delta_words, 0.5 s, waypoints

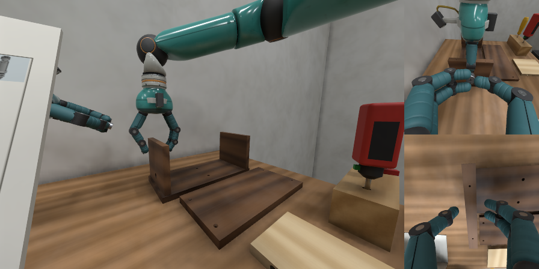R -121 81 354, 0 100 0, 83 0 56, 44, tips 0 -31 146, 12 30 147, -12 30 147. L -203 22 296, 76 39 52, 56 1 -83, 4, tips 0 12 129, 12 -9 130, -12 -8 131. Base. Camera 205, 0 14 99, 100 0 0

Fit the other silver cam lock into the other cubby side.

R down 8 near 1 tipaway 0 close 10t500505500i500495500m500494500 L close 4t500497498i500503498m500501499 B500500500
